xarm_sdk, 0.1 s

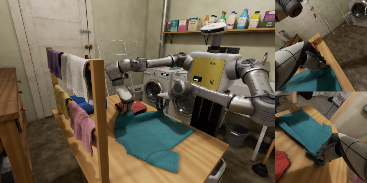R 749 -128 900, 0 -15 -99, -4 99 -15, 0, tips 17 43 136, 26 54 136, 9 55 137, -11 51 132. L 479 -93 851, 0 -14 -99, -1 99 -14, 0, tips 17 -43 134, 26 -54 136, 3 -52 136, -11 -50 131. Base. Camera 1122 397 1252, -62 -71 -34, -76 65 4
right.set_servo_cartesian([748.6, -128.3, 899.7, -171.4, -0.2, -177.5])
right.set_gripper_position(0)
right.move_thumb(17.1, 42.7, 135.6)
right.move_index(25.7, 53.8, 135.6)
right.move_middle(9.1, 55.3, 136.5)
right.move_ring(-11.1, 51.4, 131.6)
left.set_servo_cartesian([478.9, -92.7, 850.6, -171.7, 0.1, -179.4])
left.set_gripper_position(0)
left.move_thumb(17.3, -43.0, 134.4)
left.move_index(26.2, -54.1, 135.7)
left.move_middle(2.9, -52.1, 135.8)
left.move_ring(-11.1, -50.0, 131.3)
base.move(0.0, 0.0, 0.0)

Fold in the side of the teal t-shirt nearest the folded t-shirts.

right.set_servo_cartesian([747.8, -104.9, 905.9, -166.4, -0.1, -176.3])
right.move_thumb(23.1, 83.5, 114.6)
right.move_index(19.4, 32.9, 125.5)
right.move_middle(5.0, 41.0, 129.2)
left.set_servo_cartesian([479.1, -86.2, 851.6, -167.2, 0.1, -179.4])
left.move_thumb(21.7, -79.1, 115.3)
left.move_index(19.2, -31.8, 124.6)
left.move_middle(5.8, -40.8, 128.6)
left.move_ring(-11.1, -50.9, 131.6)
base.move(0.0, 0.2, 0.0)
